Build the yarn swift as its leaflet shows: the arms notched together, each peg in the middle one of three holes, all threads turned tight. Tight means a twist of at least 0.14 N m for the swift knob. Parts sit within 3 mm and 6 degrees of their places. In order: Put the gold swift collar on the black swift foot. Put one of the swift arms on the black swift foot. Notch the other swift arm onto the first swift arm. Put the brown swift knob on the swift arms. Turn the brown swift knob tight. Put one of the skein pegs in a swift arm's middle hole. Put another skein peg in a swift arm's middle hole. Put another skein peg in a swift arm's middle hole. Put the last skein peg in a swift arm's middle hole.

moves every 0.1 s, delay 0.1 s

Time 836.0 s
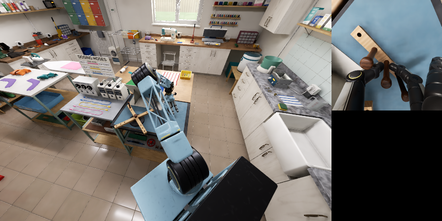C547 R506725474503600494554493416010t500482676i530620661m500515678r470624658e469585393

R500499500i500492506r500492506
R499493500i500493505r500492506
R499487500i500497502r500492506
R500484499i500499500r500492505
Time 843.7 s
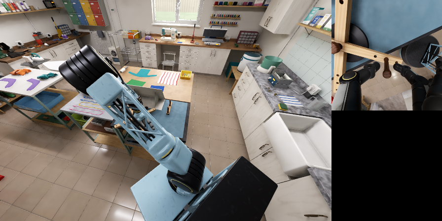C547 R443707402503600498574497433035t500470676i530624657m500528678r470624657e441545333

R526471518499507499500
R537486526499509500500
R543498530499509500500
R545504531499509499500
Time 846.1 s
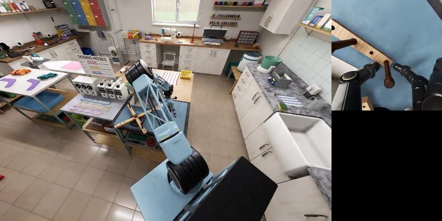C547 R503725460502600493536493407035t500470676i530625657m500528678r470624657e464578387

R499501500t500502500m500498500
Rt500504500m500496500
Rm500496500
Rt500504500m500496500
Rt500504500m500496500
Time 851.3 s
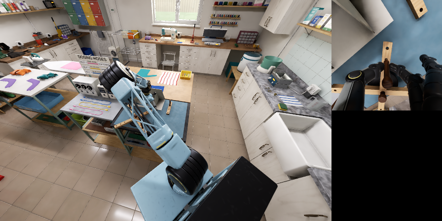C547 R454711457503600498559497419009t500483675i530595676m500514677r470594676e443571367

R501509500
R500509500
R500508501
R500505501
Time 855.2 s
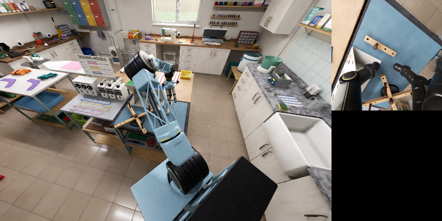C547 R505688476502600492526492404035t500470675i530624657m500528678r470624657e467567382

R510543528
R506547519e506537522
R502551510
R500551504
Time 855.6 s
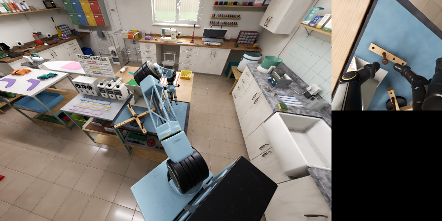C547 R509707486502600492526492404035t500470675i530624657m500528678r470624657e472584394

R499544501
R500534500
R499521499
R498509500
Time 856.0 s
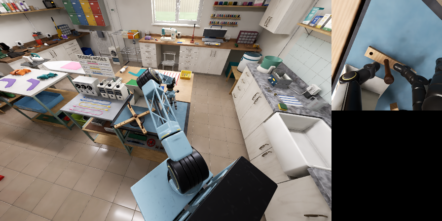C547 R509724487502600493526492404035t500470675i530624657m500528678r470624657e473595399

hold
hold
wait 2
Rt500503500m500497500
Rt500504500m500495500
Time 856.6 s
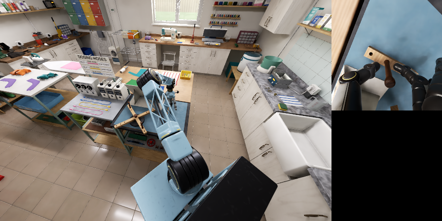C547 R509725487501600493526493404035t500470675i530624657m500528678r470624657e472596399

hold
Rt500504500m500496500
Rt500504500m500496500
Rt500504500m500496500
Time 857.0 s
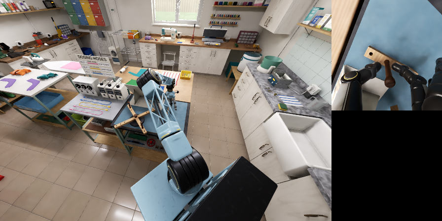C547 R509725487502600493526493404027t500474675i530624657m500524678r470624657e472596399

Rt500504500m500496500
Rt500504500m500496500
Rt500504500m500496500
Rt500504500m500495500
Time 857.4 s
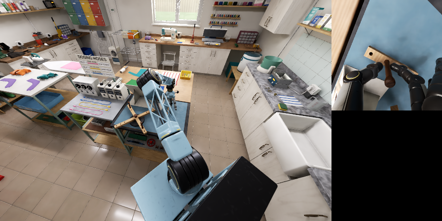C547 R509725487502600493526493404018t500478675i530624657m500519678r470624657e472596399

R501500500t500504500m500495500
Rm500495500
Rt500501500m500496499
Rt500505498i500495505m500490495r500497503
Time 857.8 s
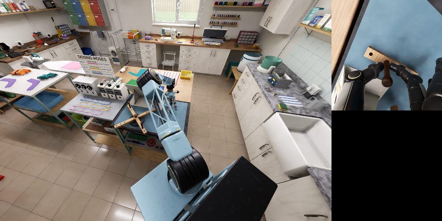C547 R509725487502600493526493404011t500481676i530624657m500516679r470624657e473596399

Rt500509496i500493506m500484492r500494505
Rt500510496i500493506m500484493r500492506
R499496500t500511496i500492506m500484493r500492506
R499490499i500492506r500492506
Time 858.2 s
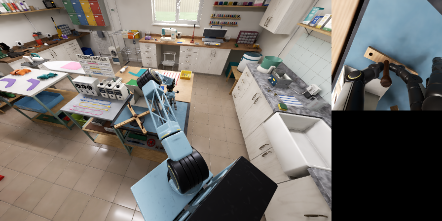C547 R509725487502600493526493404009t500482675i530619662m500514677r470619661e473596399

R500485499i500492506r500492505
R500484500i500492505r500492505
R500487501i500492505r500492505
R500493500i500493504r500493504
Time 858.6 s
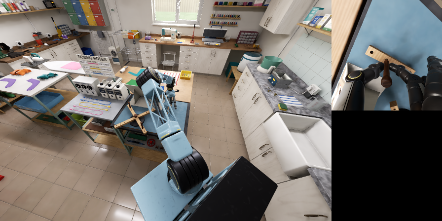C547 R509720487502600493526493404008t500482675i530609669m500514677r470609668e472592398

Ri500493504r500493504
R501499500r500493504
hold
Ri500497501r500494503
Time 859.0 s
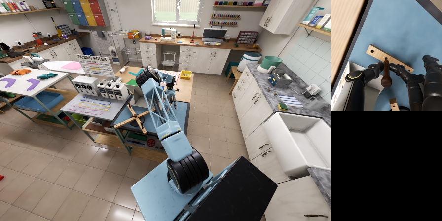C547 R509718487502600493526493404008t500482675i530601674m500514677r470601673e472591397

hold
R499493497i500497501
R498481491i500496501r500498501
R495473479
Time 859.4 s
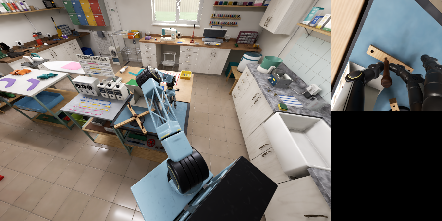C547 R509717486502600493526493404008t500482675i530598675m500514677r470596675e472591397

R492475464e481466475
R488481453
R486483450
R483483450
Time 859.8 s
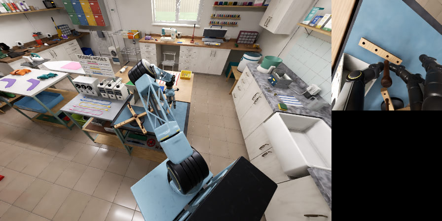C547 R506708473501600494526494404008t500482675i530594676m500514677r470594676e466577387

R479484452499498499500
R471486456499496499500
R463488461499493500500
R457490468499491500500
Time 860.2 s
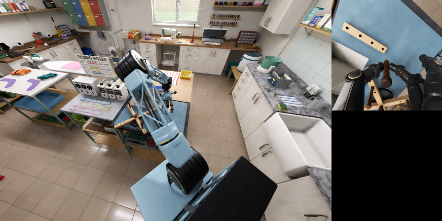C547 R497701453502600495529494404008t500482675i530594676m500514677r470594676e458562372

R452493475500490499500
R449494479500490499500
R448495482500491500500
R448495484500491500500
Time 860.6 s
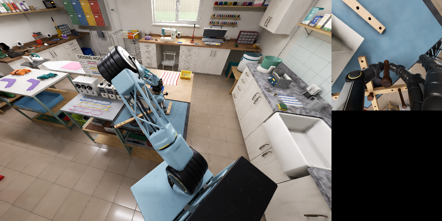C547 R478697441503600496542495409008t500482675i530594676m500514677r470594676e450555359

R448496484500491500500
R448496483501490500500
R449495483501490501500
R449495484500491501500
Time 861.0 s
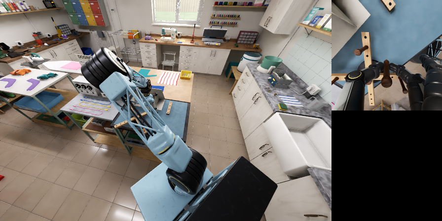C547 R456696434504600497554495416008t500482675i530594676m500514677r470594676e443553347

R449495485500491501500
R448496484501491500500
R448495483501491500500e483503476
R448495483501491501500
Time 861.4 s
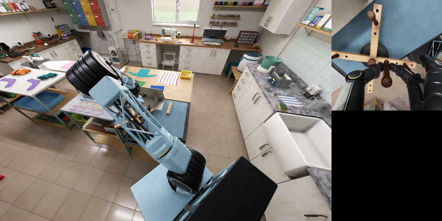C547 R434694428504600498565496424008t500482675i530594676m500514677r470594676e437552338

R448495484501490501500
R449496485501490501500
R449497484501491501500
R449504484500491501500
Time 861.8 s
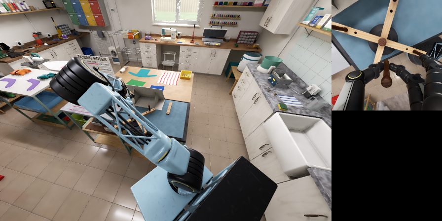C547 R411691421503600500575498434008t500482675i530594676m500514677r470594676e430554329

R452513484500490500500
R460525488501491501500
R472536491501491501500
R484537495501493501500
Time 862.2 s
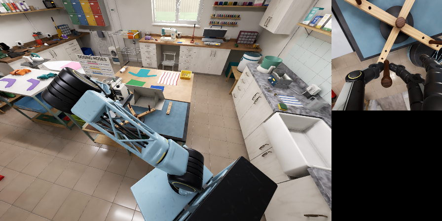C547 R392697414503600501583498445008t500482675i530594676m500514677r470594676e424560325

R493531498
R499519500
R501508500500500501500
hold
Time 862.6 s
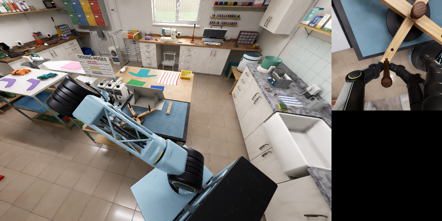C547 R387710413503600502586499450008t500482675i530594676m500514677r470594676e420567328

R501500501
hold
hold
hold
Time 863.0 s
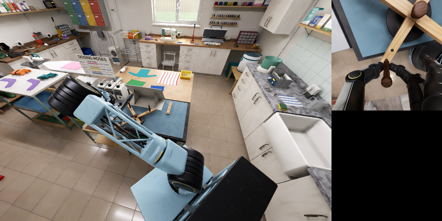C547 R387710413502600502587499450008t500482675i530594676m500514677r470594676e420568328

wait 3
R500501499
R500502499
R500504499
R500506500
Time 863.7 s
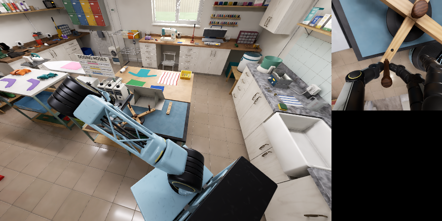C547 R387711413502600502587499450008t500482675i530594676m500514677r470594676e420568328

R500508500
R500508500
R500508500
R500507500
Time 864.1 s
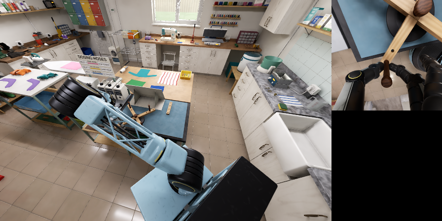C547 R387714413502600502586499450008t500482675i530594676m500514677r470594676e419569329

R500505500
hold
hold
hold
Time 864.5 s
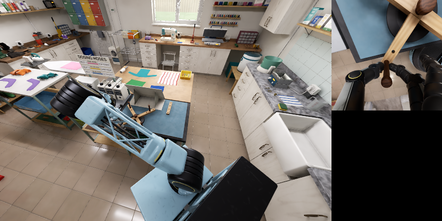C547 R387716413502600502587499450008t500482675i530594676m500514677r470594676e418571330

Rt500505498m500492497
Rt500501500m500499500
Rt500499500m500501500
Rt500499500
Rt500499500m500500499
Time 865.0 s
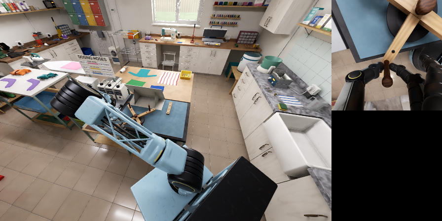C547 R387716413502600502587499450011t500482675i530594676m500516678r470594676e418571330

Rt500498500i500502499m500501500r500502499
Rt500495500i500504498m500505500r500504498
Rt500490500i500514493m500510500r500515492
Rt500488500i500522488m500512500r500517491
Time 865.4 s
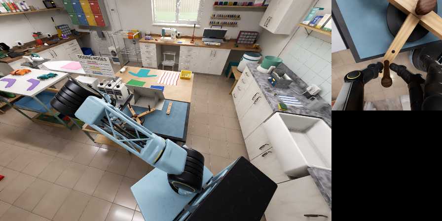C547 R387716413502600502587499450017t500478676i530597675m500519678r470597675e418571330

Rt500487500i500520488m500513500r500520487
Rt500489500i500514490m500511500r500516489
Rt500493500i500509493r500512491
Ri500506495
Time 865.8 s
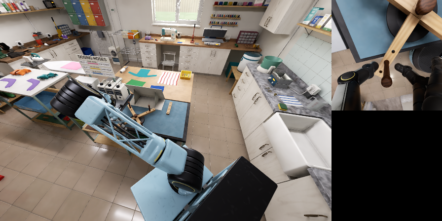C547 R387716413502600502587499450046t500464676i530619662m500533678r470620661e418571330

Ri500504497
R500492500r500501499
R500479500i500501499r500501499
R501465500
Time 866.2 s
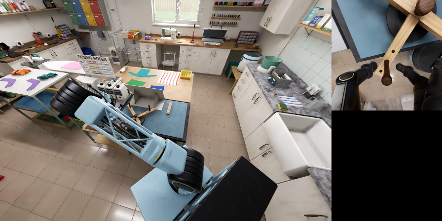C547 R387714413502600502586499450050t500462676i530624658m500535678r470624658e419570329

R501456500r500501499
R503453499i500502498
R506453497500500499500
R513456491
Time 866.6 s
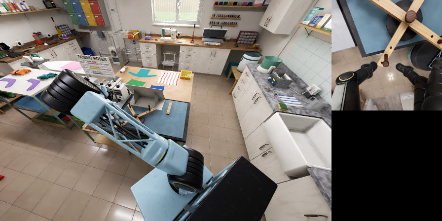C547 R388695412502600503587500450050t500462676i530623659m500535678r470625657e424560325

R521462484i500503497
R528470479
R533478476e521472478
R532484476
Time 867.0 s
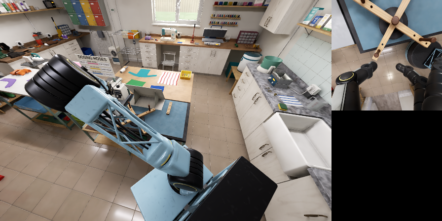C547 R397680406502600503587500450050t500462676i530622659m500535678r470625657e432547317

R527488479
R518492486
R508498493
hold
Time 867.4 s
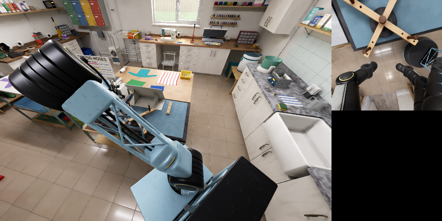C547 R407676398502600503587500450050t500462676i530622659m500535678r470625657e440538310

hold
hold
hold
hold
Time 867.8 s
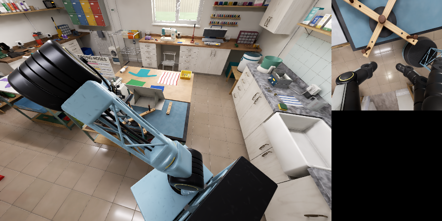C547 R407676398503600503587499450050t500462676i530622659m500535678r470625657e440538309

R501499501
R501499501
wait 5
R500500499
hold
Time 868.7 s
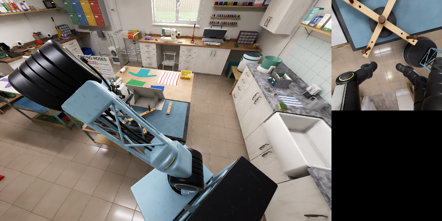C547 R407676398503600503587499450050t500462676i530622659m500535678r470625657e440538310

R500500500
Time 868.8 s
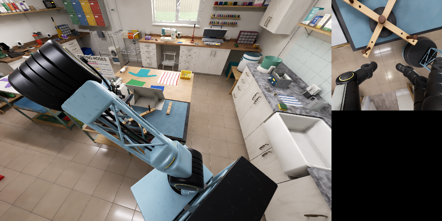C547 R407676398503600503587499450050t500462676i530622659m500535678r470625657e440538309

done
